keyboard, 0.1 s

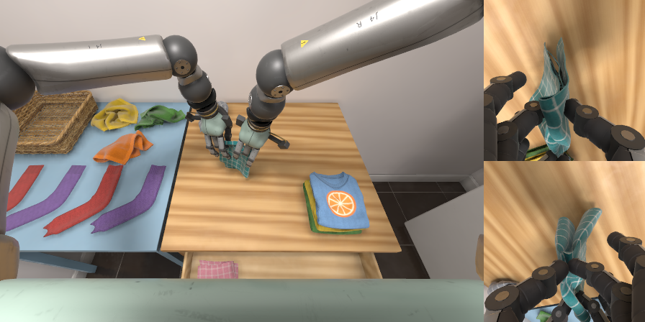R 25 487 400, -12 96 25, -44 18 -88, 0, tips 0 -5 143, 23 51 153, 0 11 147, -23 45 152. L -50 502 434, 26 96 8, 37 -18 91, 1, tips 0 7 144, 23 -46 152, 0 -12 148, -23 -45 152. Base. Head 0 54. Camera 1444, 0 82 58, 100 0 0

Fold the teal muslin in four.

R> d1 w3 i1 q3 L> s1 q3 x1
